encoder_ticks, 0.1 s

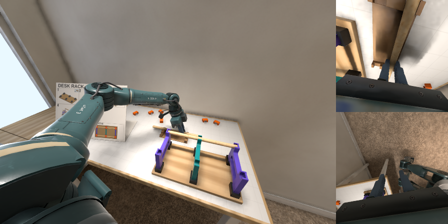R joints 147 72 -123 125 -64 99 126, 321 -300 223, 0 1 -100, -97 -26 0, 39. L joints 94 46 -109 79 -68 61 -50, 551 236 25, 8 -33 -94, 97 25 0, 14. Torso joints 313. Base. Head 33 32. Camera 104 49 462, 71 46 -53, 54 -84 0
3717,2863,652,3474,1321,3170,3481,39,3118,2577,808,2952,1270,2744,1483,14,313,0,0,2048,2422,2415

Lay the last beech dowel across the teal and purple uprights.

3717,2864,652,3475,1321,3170,3481,39,3125,2579,810,2956,1271,2752,1486,0,313,0,0,2048,2421,2415
